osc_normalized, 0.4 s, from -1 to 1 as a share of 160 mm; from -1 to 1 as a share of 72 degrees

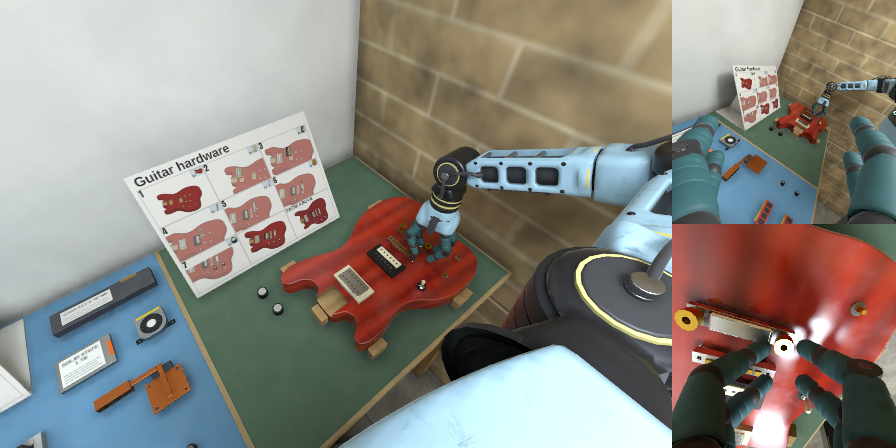R 327 -478 79, -4 11 -99, -95 -32 0, 22, tips 18 -19 131, 19 19 131, -19 19 131, -19 -19 131. L 352 362 359, 36 -92 -14, -85 -38 37, 112, tips 19 66 131, 19 -66 131, -19 -66 131, -19 66 131. Base. Head -38 49. Camera 113 -48 663, 52 -40 -75, -61 -79 0

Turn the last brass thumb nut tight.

[-0.048, -0.077, 0.000, 0.000, -0.002, 0.691, 0.61, 0.000, 0.000, 0.000, 0.000, 0.000, 0.000, 0.000, 0.000, 0.000, 0.000, 0.000, 0.000, 0.000, 0.000, 0.000, 0.000, 0.000, 0.000, -1.00, 0.000, 0.000, 0.000, 0.000, 0.000, 0.000, 0.000, 0.000, 0.000, 0.000, 0.000, 0.000, 0.000, 0.000, 0.000, 0.000, 0.000]
